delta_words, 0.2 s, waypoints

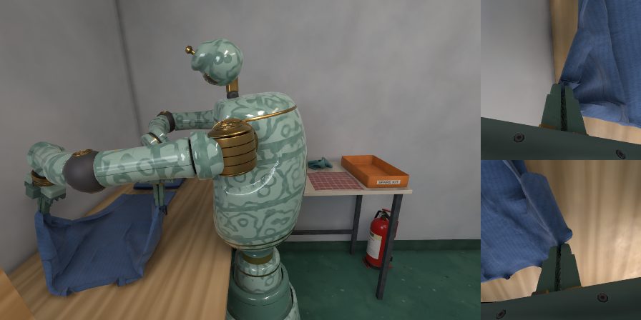R -294 368 704, -5 99 -9, 100 6 5, 3. L -661 357 661, -44 89 12, 83 46 -31, 4. Base. Camera 1357, -1 31 95, 100 4 0

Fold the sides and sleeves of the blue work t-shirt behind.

R right 3 up 10 away 2 tipaway 0 open 2 L right 1 tipright 1 open 1 B500500500
